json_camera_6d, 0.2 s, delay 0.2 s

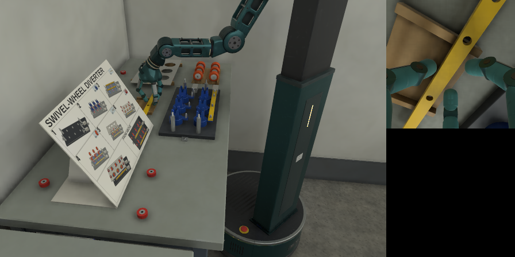R -177 -127 1296, 0 84 55, 99 7 -10, 38, tips 0 -28 153, 24 14 152, -24 14 153. Base. Camera 632, 1 -84 -55
{"arm": {"position": [-0.177, -0.127, 1.296], "rotation": [0.127, -0.543, 0.830, 0.992, 0.073, -0.104], "gripper": 0.038, "thumb": [0.000, -0.028, 0.153], "index": [0.024, 0.014, 0.152], "middle": [-0.024, 0.014, 0.153]}, "base": [0.000, 0.000, 0.000]}

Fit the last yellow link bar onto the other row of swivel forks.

{"arm": {"position": [-0.177, -0.124, 1.298], "rotation": [0.127, -0.543, 0.830, 0.992, 0.075, -0.102], "gripper": 0.037, "thumb": [0.000, -0.024, 0.154], "index": [0.024, 0.013, 0.152], "middle": [-0.024, 0.013, 0.153]}, "base": [0.000, 0.000, 0.000]}
